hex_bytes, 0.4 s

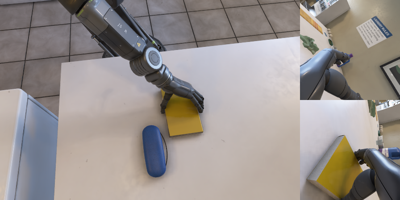R 109 627 253, 9 86 -50, 99 -2 15, 96, tips 15 -15 121, 20 112 121, 4 108 124, -13 108 121, -28 103 103. L 224 223 605, -11 -16 -98, -99 -5 12, 96, tips 15 12 123, 21 -106 124, 4 -106 125, -13 -107 122, -28 -104 102. Camera 639, 0 91 41, 100 0 0

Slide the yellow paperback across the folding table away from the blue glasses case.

9C078A6F48008008000148008008008008008008008008008008008008008008008007FB7FE800800800000800800800800800800800800800800800800800800800
